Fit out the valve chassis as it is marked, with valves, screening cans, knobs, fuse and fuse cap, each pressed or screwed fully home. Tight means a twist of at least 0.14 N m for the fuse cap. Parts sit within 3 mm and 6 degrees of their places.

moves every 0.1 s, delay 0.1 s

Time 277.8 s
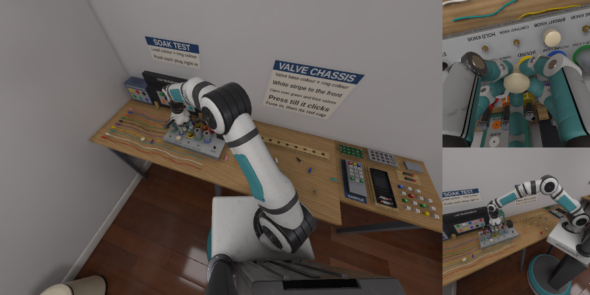C557 R443668393500600500493500600023t500480645i519494646m512516646r490515646l482494646e502563321

hold
R501509499
R502521499
R502534499500499500500
R501540500
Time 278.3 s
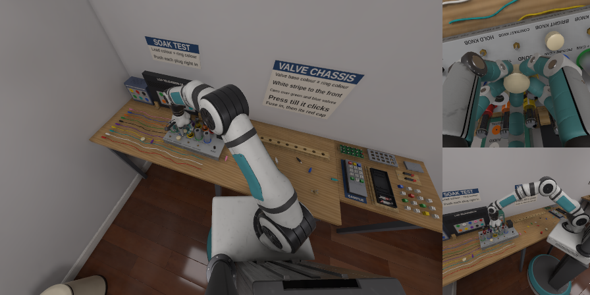C557 R443674393500600500493500600023t500480645i519494646m512516646r490515646l482494646e501565322

R502540499
R502533499500499501500
R502523498
R501515499i481507488r510484490l518508489
R501510499501500500500
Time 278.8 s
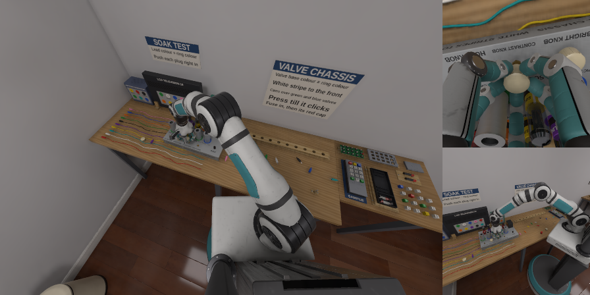C557 R444693393500600500491500600023t500480645i519494646m512516646r490515646l482494646e498573326

R501507499
R501504499
hold
hold
hold
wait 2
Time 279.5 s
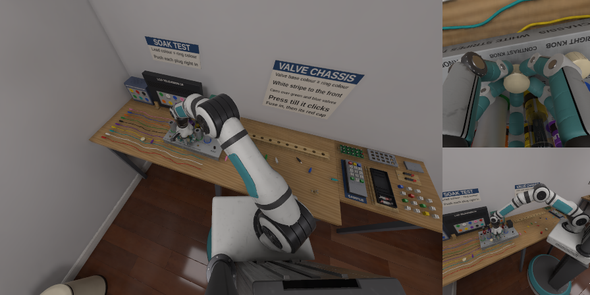C557 R444696394500600501491499600023t500480645i519494646m512516646r490515646l482494646e497575327

R501498498
hold
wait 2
R501504499
R501510499
R501512499
